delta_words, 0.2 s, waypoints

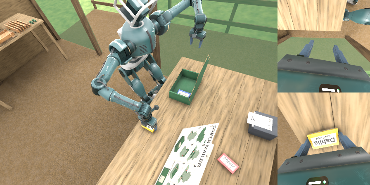R -82 930 398, 1 100 0, 82 -1 -57, 89. L 324 799 994, 0 100 2, -71 -2 70, 65. Base. Camera 1744, -13 80 58, 99 16 0

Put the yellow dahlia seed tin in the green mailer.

R right 1 up 43 away 2 close 10 B500500500
